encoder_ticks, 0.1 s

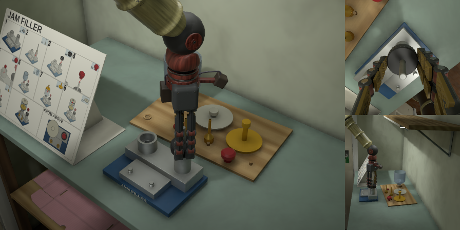R joints 5 41 33 63 0 43 -159, 722 -62 134, 0 0 -100, -43 -90 0, 55. Torso joints 408. Camera 282 -686 810, 44 66 -62, 83 -55 0
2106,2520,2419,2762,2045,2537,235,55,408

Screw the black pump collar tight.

2106,2518,2420,2764,2044,2531,475,50,408
